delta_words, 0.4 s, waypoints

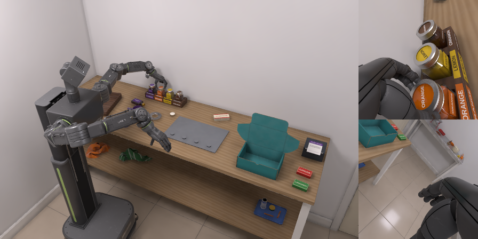R -116 1036 1200, 0 100 0, 94 0 -34, 81, tips 13 -10 103, 18 89 104, 3 90 105, -11 90 102, -24 88 86. L -169 1242 2137, 0 100 0, -100 0 1, 46, tips 19 -10 105, 18 -70 105, 4 -67 105, -8 -36 47, -18 -35 42. Base. Camera 1348, -1 59 81, 100 2 0

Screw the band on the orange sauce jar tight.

R right 0 L right 1 up 1 near 3 ccw 2 open 3t501502500i500499500m500498500r500501501l501501501
